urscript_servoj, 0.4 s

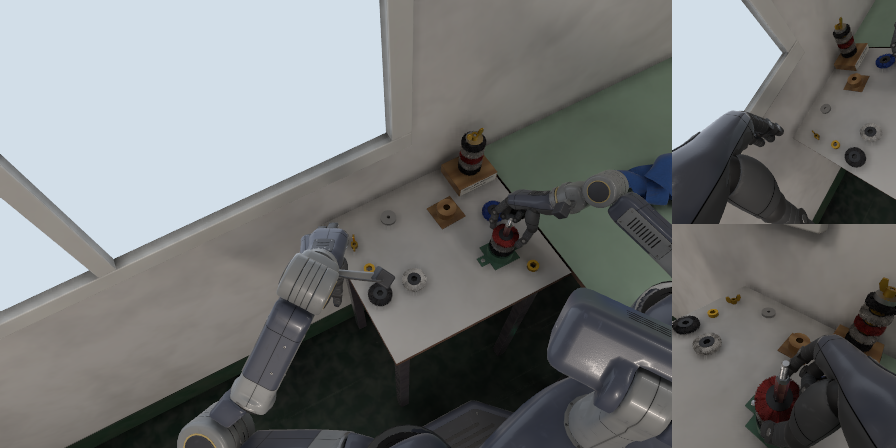R joints 85 53 -88 96 87 -62 -6, 448 -244 102, -15 48 -87, 95 30 0, 36, tips 14 10 124, 15 78 125, 6 45 63, -10 43 56, -22 42 51. L joints 48 82 -51 113 78 -96 27, 442 147 339, 0 0 -100, -87 50 0, 96, tips 15 12 123, 21 -106 124, 4 -106 125, -13 -107 122, -28 -104 102. Torso joints 535. Base. Camera 36 242 1247, 47 -12 -87, -44 -89 -11
servoj([1.4839, 0.9332, -1.5422, 1.6804, 1.5196, -1.0734, -0.0979]) # right
rq_move(158) # right
set_thumb([0.014, 0.010, 0.124]) # right
set_index([0.015, 0.078, 0.125]) # right
set_middle([0.006, 0.045, 0.063]) # right
set_ring([-0.010, 0.043, 0.056]) # right
set_little([-0.022, 0.042, 0.051]) # right
servoj([0.8354, 1.4333, -0.8950, 1.9698, 1.3549, -1.6834, 0.4682]) # left
rq_move(0) # left
set_thumb([0.015, 0.012, 0.123]) # left
set_index([0.021, -0.106, 0.124]) # left
set_middle([0.004, -0.106, 0.125]) # left
set_ring([-0.013, -0.107, 0.122]) # left
set_little([-0.028, -0.104, 0.102]) # left
set_torso([0.535])
set_base([0.000, 0.000, 0.0000])

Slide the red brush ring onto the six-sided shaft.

servoj([1.4401, 1.0243, -1.4655, 1.7009, 1.5903, -1.1307, -0.0467]) # right
rq_move(141) # right
set_thumb([0.014, 0.005, 0.124]) # right
set_index([0.015, 0.083, 0.125]) # right
set_little([-0.022, 0.041, 0.051]) # right
servoj([0.8365, 1.4300, -0.8973, 1.9712, 1.3526, -1.6816, 0.4676]) # left
set_torso([0.536])
set_base([0.000, 0.000, -0.0002])
